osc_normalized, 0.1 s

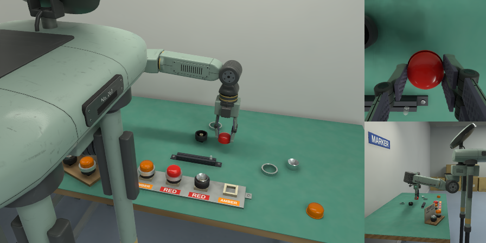R 589 -325 73, 1 0 -100, 0 -100 0, 43. Base. Camera -377 -400 716, 83 20 -52, 24 -97 1

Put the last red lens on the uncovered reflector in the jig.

[-0.142, 0.025, 0.017, 0.000, 0.000, 0.000, 0.38, 0.000, 0.000, 0.000]
